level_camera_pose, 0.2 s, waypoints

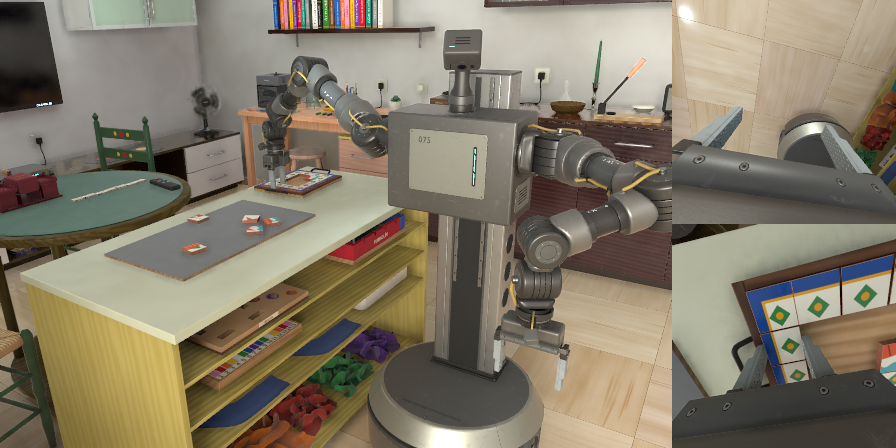R -239 603 2113, 0 100 1, 52 -1 85, 49. L 365 689 978, 0 100 0, -83 0 56, 110. Base. Camera 1375, -1 34 94, 100 3 0
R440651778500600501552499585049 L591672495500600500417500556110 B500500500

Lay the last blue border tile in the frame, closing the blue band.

R440651778500600500552500585061 L591672494
